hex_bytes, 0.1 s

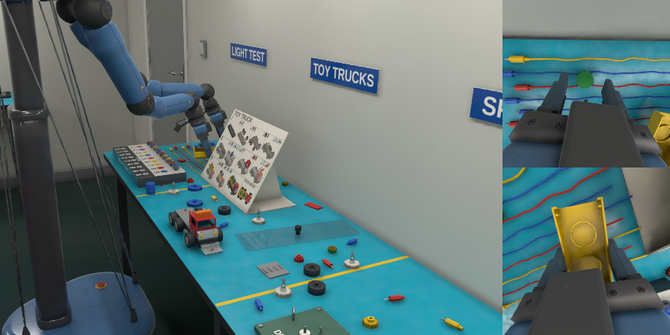R -176 596 2058, 30 95 7, 22 0 -98, 67. L -121 587 2256, 33 94 10, 27 0 -96, 57. Base. Camera 668, 0 31 95, 100 -1 0

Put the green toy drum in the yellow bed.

8008008008008008006477F67FE81D8008008007FC800800800
